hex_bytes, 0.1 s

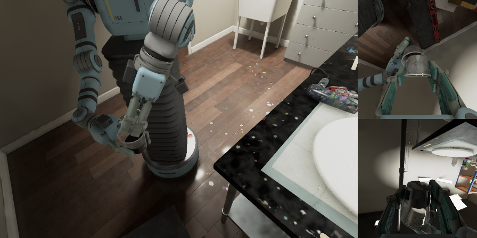R -164 405 286, 86 0 -52, 51 12 85, 54. L -145 303 285, -52 84 -16, 13 -11 -99, 51. Camera 637, -8 74 67, 99 11 0

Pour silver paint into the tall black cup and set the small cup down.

80080080080080080091580080080080080080096F
